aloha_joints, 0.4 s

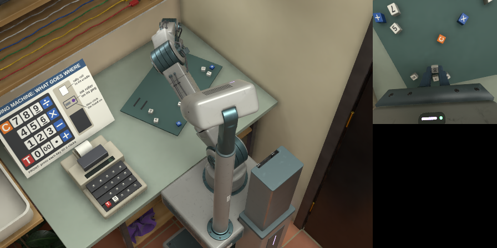R joints 0 55 -36 78 35 57 -54, 635 -219 57, 1 0 -100, -20 98 0, 17. Torso joints 540. Base. Camera -530 623 1674, 45 -35 -82, -65 -76 -3
[0.002, 0.963, -0.621, 1.362, 0.605, 1.002, -0.942, 0.16, 0.540, 0.000, 0.000, 0.000]

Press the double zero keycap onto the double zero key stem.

[-0.210, 0.737, -0.616, 1.746, 0.549, 0.838, -1.060, 0.08, 0.540, 0.000, 0.000, 0.000]
